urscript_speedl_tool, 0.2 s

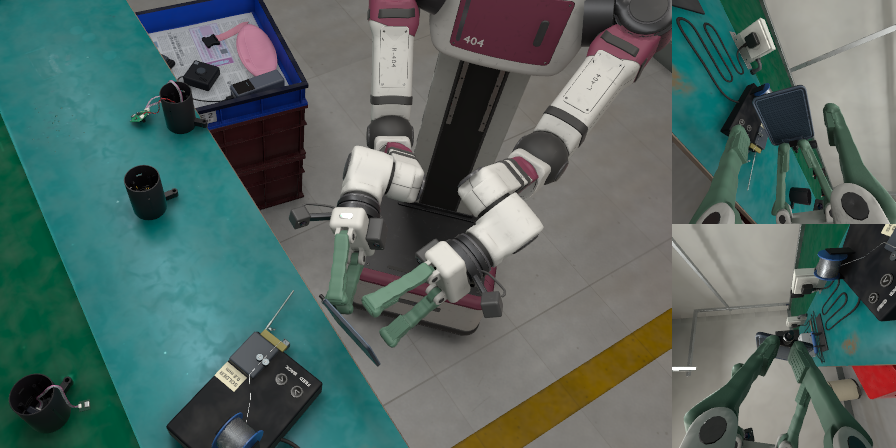R 56 772 401, -18 10 -98, 33 94 4, 13. L 111 755 365, -79 30 -53, -33 -94 -4, 92. Camera 976, 5 83 56, 100 -6 0

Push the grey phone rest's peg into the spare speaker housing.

speedl(in_tool([0.000, 0.000, 0.000, 0.00, 0.00, 0.00]), a=5) # right
rq_move(255) # right
speedl(in_tool([-0.001, 0.000, -0.002, 0.00, 0.00, 0.00]), a=5) # left
rq_move(20) # left
